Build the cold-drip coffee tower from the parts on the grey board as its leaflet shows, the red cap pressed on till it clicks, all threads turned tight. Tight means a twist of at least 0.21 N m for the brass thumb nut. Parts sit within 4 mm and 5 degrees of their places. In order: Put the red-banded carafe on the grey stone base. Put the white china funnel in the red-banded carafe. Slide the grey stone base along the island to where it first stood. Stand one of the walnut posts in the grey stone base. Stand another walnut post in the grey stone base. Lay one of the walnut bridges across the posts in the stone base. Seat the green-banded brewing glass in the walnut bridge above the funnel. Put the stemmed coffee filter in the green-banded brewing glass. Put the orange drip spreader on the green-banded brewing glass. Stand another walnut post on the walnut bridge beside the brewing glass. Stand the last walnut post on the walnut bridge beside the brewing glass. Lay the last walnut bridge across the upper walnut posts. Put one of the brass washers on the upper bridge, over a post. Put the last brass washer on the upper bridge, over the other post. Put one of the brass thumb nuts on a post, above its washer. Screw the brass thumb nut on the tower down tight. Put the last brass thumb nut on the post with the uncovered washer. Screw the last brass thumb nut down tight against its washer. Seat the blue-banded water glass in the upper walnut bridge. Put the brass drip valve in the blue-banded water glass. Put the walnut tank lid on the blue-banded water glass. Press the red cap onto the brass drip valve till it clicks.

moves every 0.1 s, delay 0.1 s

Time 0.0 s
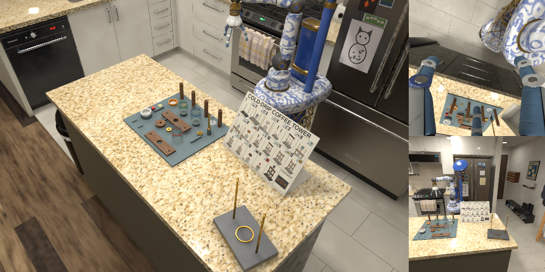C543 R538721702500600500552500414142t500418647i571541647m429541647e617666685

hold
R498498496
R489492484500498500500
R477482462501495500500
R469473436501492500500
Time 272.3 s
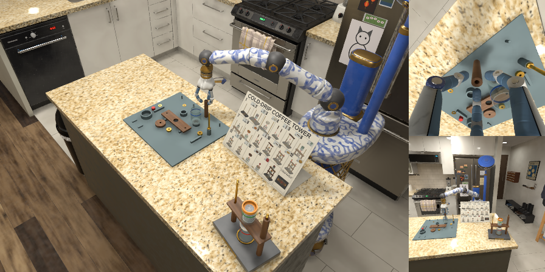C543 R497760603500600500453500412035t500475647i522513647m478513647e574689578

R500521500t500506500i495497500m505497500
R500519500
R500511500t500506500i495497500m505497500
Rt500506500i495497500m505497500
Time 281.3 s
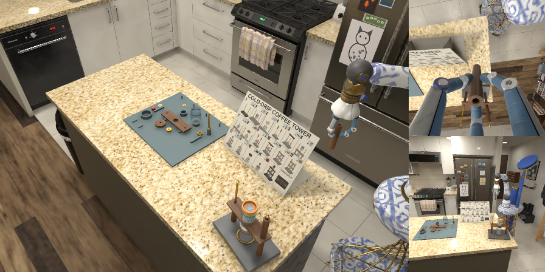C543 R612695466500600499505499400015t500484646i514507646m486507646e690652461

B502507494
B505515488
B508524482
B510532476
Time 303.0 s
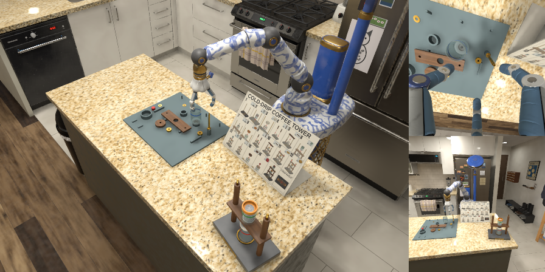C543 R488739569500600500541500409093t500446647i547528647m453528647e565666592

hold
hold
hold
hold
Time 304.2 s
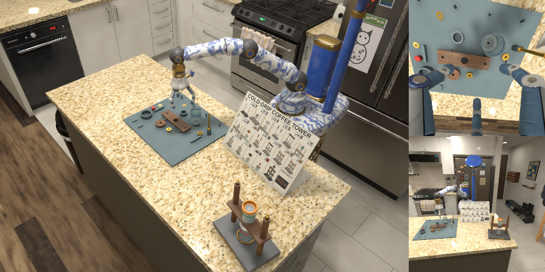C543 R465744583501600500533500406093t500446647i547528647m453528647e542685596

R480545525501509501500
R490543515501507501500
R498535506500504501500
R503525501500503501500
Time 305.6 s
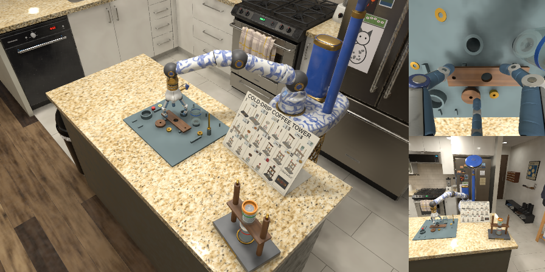C543 R454772596500600501517501401093t500446647i547528647m453528647e534699600

R500520500t500502500i497498500m502499500
R501513500t500507499i493496499m507496499
R500505500t500504500i496498500m504498500
Rt500505500i496497500m504498500
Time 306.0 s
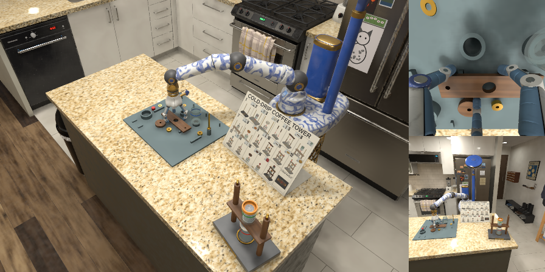C543 R454781596500600501517501402084t500450647i543525647m456525647e533702600

Rt500505500i496497500m504497500
hold
Rt500505500i496498500m500499500
Rt500505500i500501500
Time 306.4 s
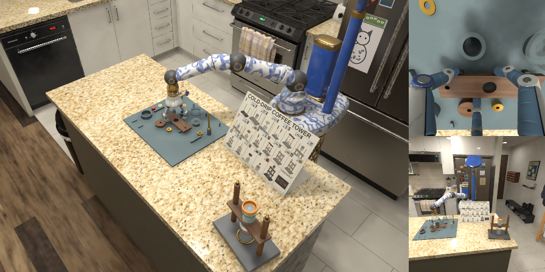C543 R454781596500600501517501402073t500456646i538521647m461523647e533702600

Rt500505500i500501500
Rt500501500i497499500m505498500
Rt500503499i492496498m510495498
Rt500504499i490495498m512494498
Rt500507499i490496498m512493498
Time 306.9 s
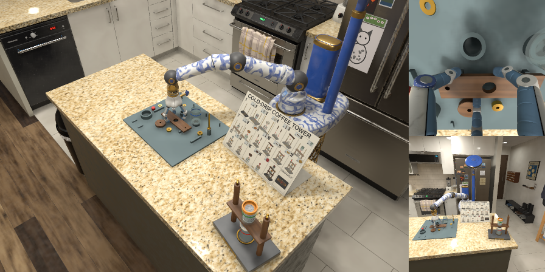C543 R454781596500600501517501401070t500459647i536520646m460523647e533702600

Ri492498499
Ri493500499m510494498
Rm510493498
Ri493501499
hold
R500499500
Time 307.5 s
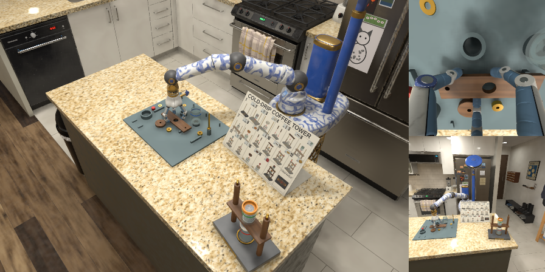C543 R454781596500600501517501402065t500461646i533517646m460523647e533702600

R500494500
R500489500i493502499
R498484497
R497481492
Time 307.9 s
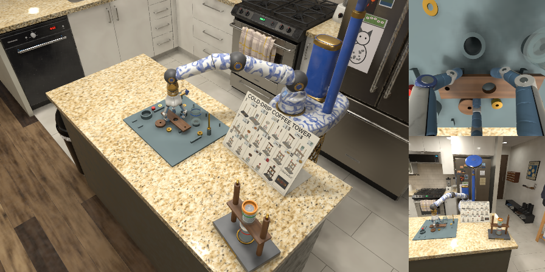C543 R454779596500600501517501402065t500461646i533518646m460523647e533701600

R498474481i494497499m512494498
R503466471
R514460463500497500500
R526458460500494500500
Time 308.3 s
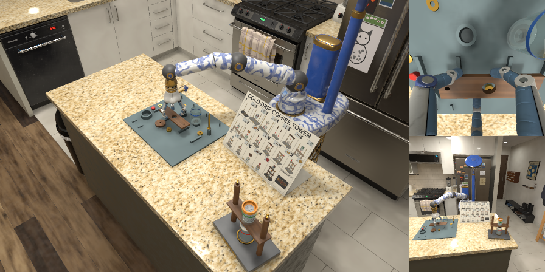C543 R453768589500600501517501401065t500462646i533517646m460523647e534700597

R536458460500491499500
R542461462500489499500
R545463463500487499500i493501499m511493498
R548465464500487499500
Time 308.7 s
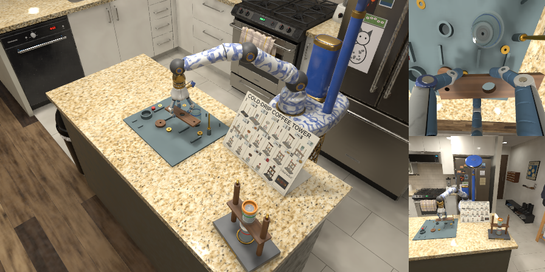C543 R466751572500600501528501404064t500462646i532516646m460523647e545681590

R550468465500486499500
R551470466500485499500
R552471466500485499500
R553472466500485499500
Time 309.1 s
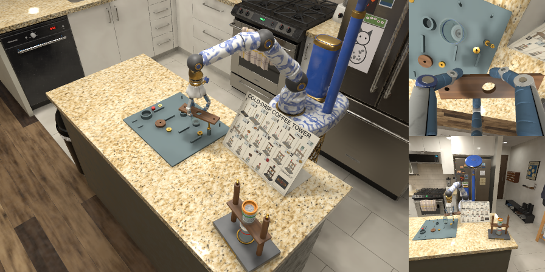C543 R487738557499600501547501412064t500462646i532516646m460523647e562666588

R554474466500484499500
R555476467500484498500
R555477467500484498500
R555478466500484499500
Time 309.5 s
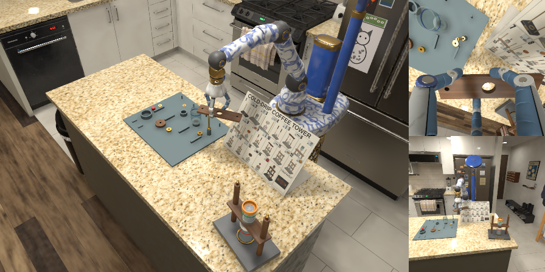C543 R509727543499600501565501424064t500462646i532516646m460523647e577657587

R555480466500484499500i493502499m511493498
R556481465500485499500
R556483465500485499500
R557484465500486499500
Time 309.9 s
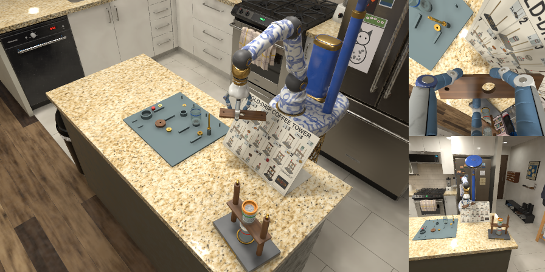C543 R532718528499600501581501441064t500462646i532517646m459523646e588653587

R557485465499487499500i495498499m512494498
R556485466499488499500
R552486470500490499500
R546488474500493499500
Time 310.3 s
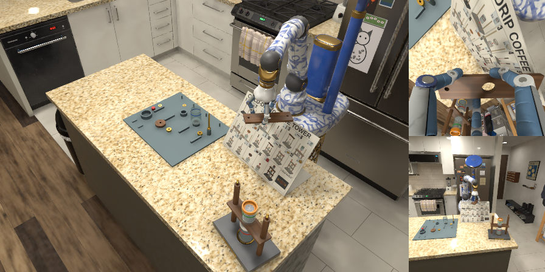C543 R556712513499600500590501457064t500462646i532516646m460523646e594651585

R535492481500495499500
R524494487500497499500i493501499
R512497494
hold
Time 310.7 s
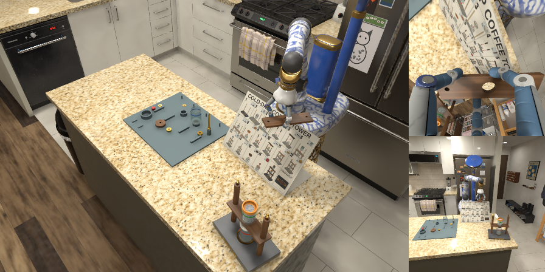C543 R571708505499600501594501465064t500462646i532515646m460523646e596652581

R500500500499500499500m511492499
hold
hold
hold
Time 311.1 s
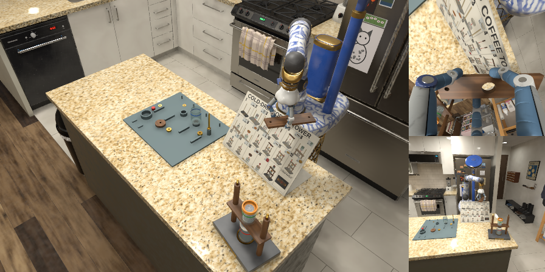C543 R572708504500600500594500465064t500462646i532516646m459523647e596652581

B499502500
B499504498
B498507496
B497510495
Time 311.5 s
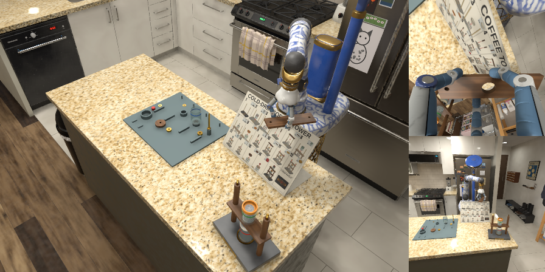C543 R572708504500600500594500465064t500462646i531516646m459522647e597652581

B496513494
B495516492
B495519491
B494522490
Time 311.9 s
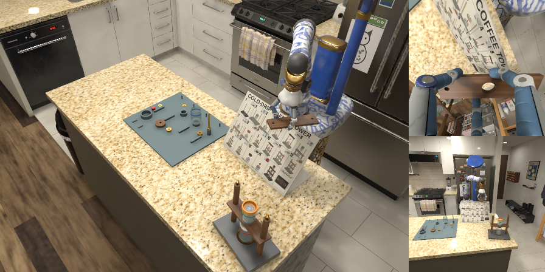C543 R575708502500600500593500463064t500462646i531516646m459522647e601652578

B493525488
B492527487
B492529486
Ri494502499m511493498 B491532485
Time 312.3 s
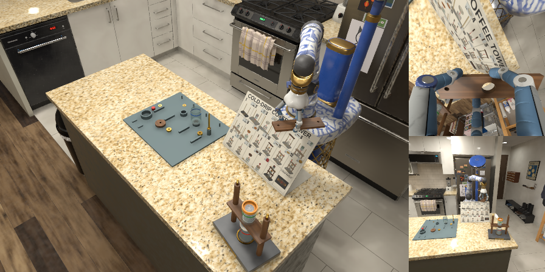C543 R580708498500600500592500460064t500462646i531516646m459522647e608652573

B490534483
B490536482
Ri495499499m512494498 B489538482
B489540481
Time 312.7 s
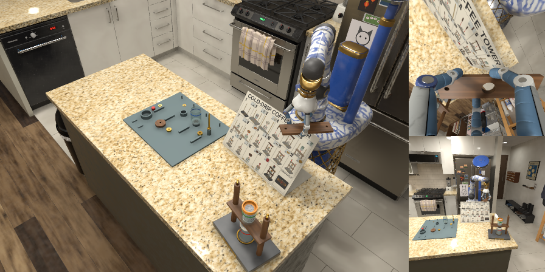C543 R587708492500600500590500456064t500462646i531517646m459522647e618652566

B488542480
B488544479
B488545479
B487546478
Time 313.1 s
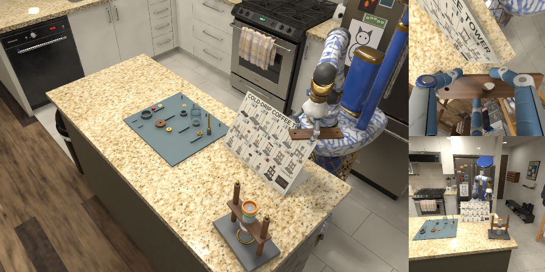C543 R595708484500600500587500451064t500462646i532516646m460523647e631652556

B487546477
R500499501 B487547477
B487548477
B487549477
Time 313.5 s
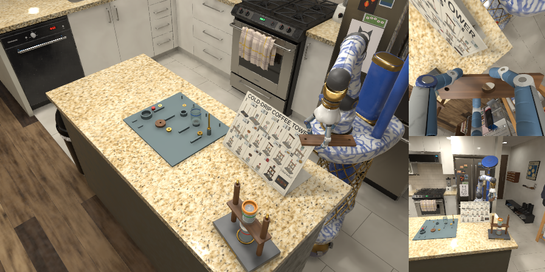C543 R602708476500600500584500446064t500462646i532516646m460523647e643652544

B487548477
B487548477
Ri494501499m511493498 B486548477
B487548477
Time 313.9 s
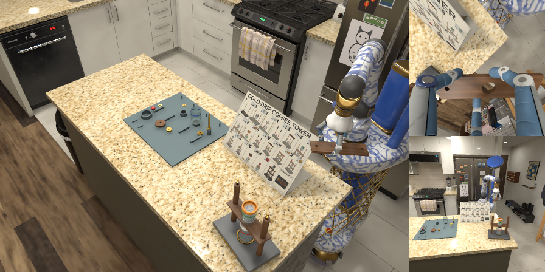C543 R611708464500600500580500439063t500462646i532516646m460523647e656652531

B487547477
B487546477
B487545478
B488544479
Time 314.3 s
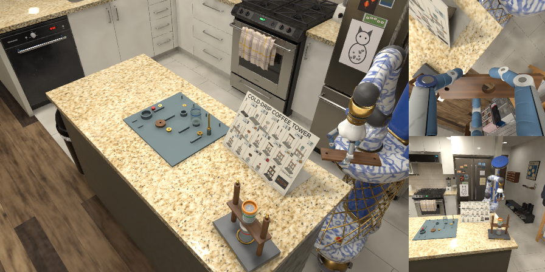C543 R617708455501600500576500435064t500462646i532516646m459523647e668652518

B488543480
B489542480
B489540481
B489537482
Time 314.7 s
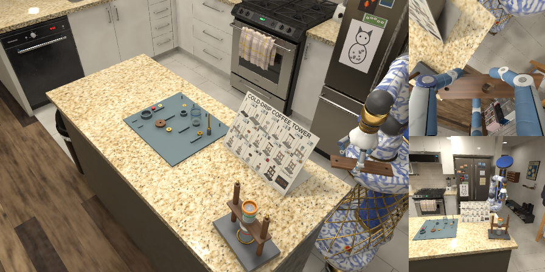C543 R624708444500600500571500430064t500462646i532516646m459523647e677652504

B490535483
B491533484
B491531485
B492529486
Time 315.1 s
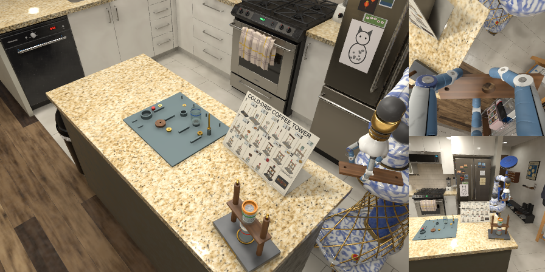C543 R628708437500600500568500427064t500462646i532516646m459523647e684652493

B493526487
Ri493502499m511492498 B493524489
B494521490
B495518491
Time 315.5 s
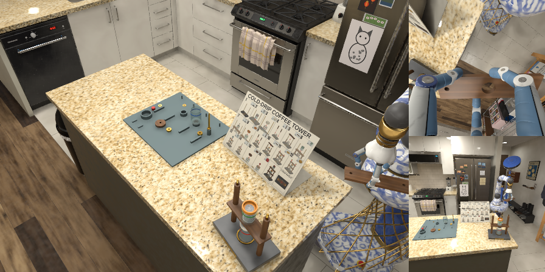C543 R631708429501600500565500424064t500462646i531516646m459522647e690652485

Ri495499499m512495498 B495515493
B496512495
B497509496
B499506497
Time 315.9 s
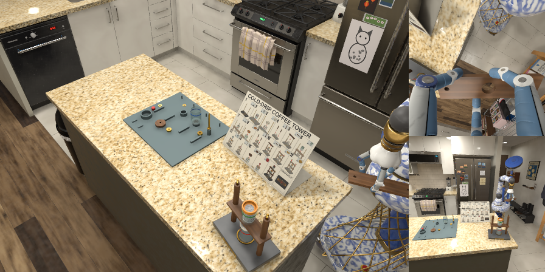C543 R633708425501600500563500423064t500462646i531516646m459523647e693652479

hold
B500503496
B502507490
Rm511493498 B505514481
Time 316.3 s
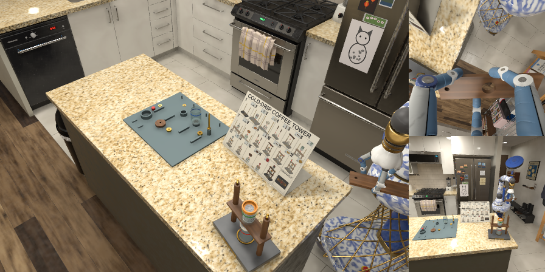C543 R633708424501600500562500422063t500462646i532515646m460523647e693652478

B507521471
B509527461
B512533453
B514539445
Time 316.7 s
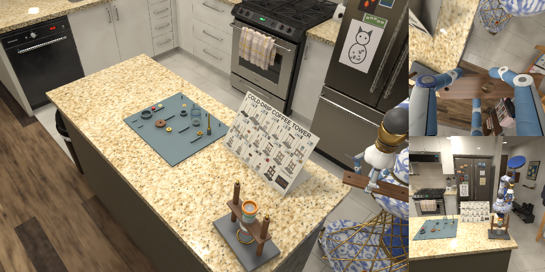C543 R627708424500600500556500417063t500462646i532515646m460523647e691652473

Ri494501499m511493498 B516544438
B519549432
B520552426
B521555422
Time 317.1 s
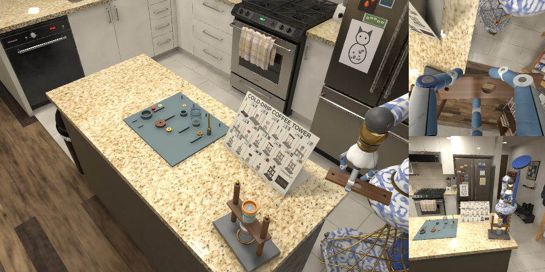C543 R612708425500600500541500409063t500462646i532516646m459523647e684652462

B523558418
B524559416
B524560415
B523560416
